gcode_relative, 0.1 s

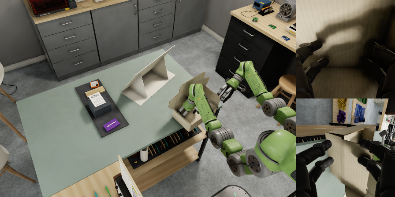R 568 -136 974, -12 77 -62, -10 62 78, 49, tips 18 -32 147, 18 33 147, -18 31 146, -18 -32 146. L 634 80 880, 13 1 -99, -5 100 0, 80, tips 18 46 147, 18 -49 146, -18 -41 147, -18 41 147. Base. Camera -27 791 2075, 57 -35 -75, -51 -86 1

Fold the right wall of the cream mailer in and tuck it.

T1 G91 G1 X6.4 Y1.7 Z-0.5 A-0.2 B-0.1 C-0.9 S48.9
T2 G91 G1 X0.0 Y0.0 Z0.0 A0.0 B0.0 C0.0 S94.9
T2 M100 (thumb) 0.0 -1.8 -0.5
T2 M100 (index) 0.0 1.5 0.1
